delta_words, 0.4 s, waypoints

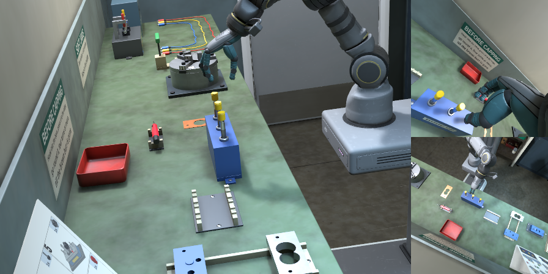R -14 455 1301, -1 100 -1, -99 0 15, 38, tips 12 14 105, 18 63 106, 3 66 105. Base. Camera 685, -5 42 90, 99 11 0

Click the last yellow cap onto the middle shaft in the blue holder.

R right 43 up 46 away 4 tipaway 0 open 7t500497499i500505499m500502500 B500500500
